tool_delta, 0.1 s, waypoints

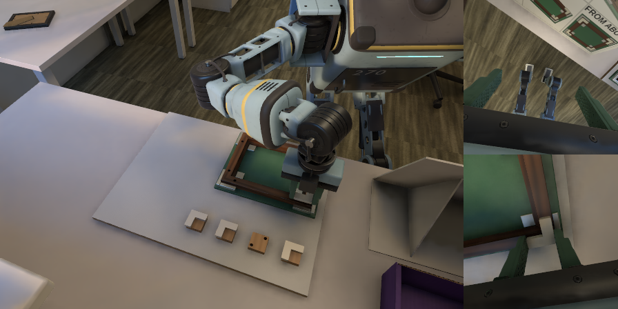R 150 572 355, 0 100 -1, 94 0 -34, 39. L 523 372 457, 0 100 0, -100 0 0, 110. Base. Camera 628, -1 77 64, 100 2 0

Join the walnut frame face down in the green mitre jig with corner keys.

R499498514500500502491 L500500500 B500500500
